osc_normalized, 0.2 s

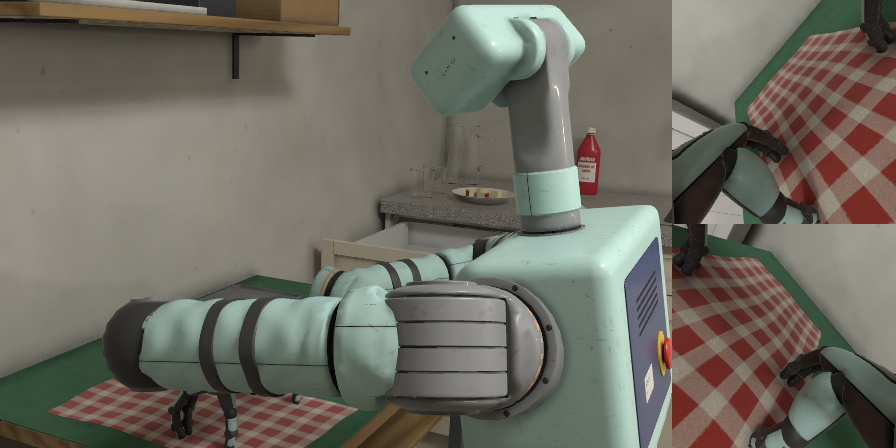R 534 -228 832, 1 0 -100, 100 -1 1, 62, tips 12 2 104, 18 77 105, 3 77 105. L 536 -47 832, 1 0 -100, -100 1 -1, 62, tips 13 -2 104, 18 -76 105, 4 -77 105. Base. Camera -123 865 1369, 44 -87 -20, -89 -46 3

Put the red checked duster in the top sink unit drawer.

[0.002, -0.002, -0.002, 0.000, 0.000, 0.000, -0.34, -0.003, 0.038, 0.000, 0.001, -0.021, 0.002, -0.001, -0.026, 0.000, 0.002, -0.003, -0.005, 0.000, 0.000, 0.000, -0.35, 0.000, -0.037, -0.003, 0.000, 0.020, 0.000, 0.000, 0.025, -0.001, 0.000, 0.000, 0.000]
